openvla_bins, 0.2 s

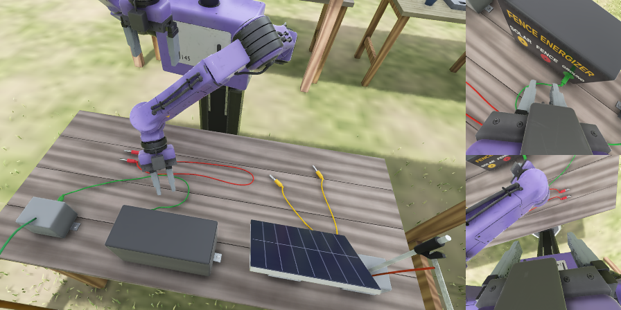R -192 -250 608, -6 60 80, -96 -27 12, 94. L -199 98 727, 12 92 36, -95 22 -23, 30. Base. Camera 772, 6 -59 -80

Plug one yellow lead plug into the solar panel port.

128 128 128 128 128 128 255 128 128 128 128 128 128 83 117 128 145
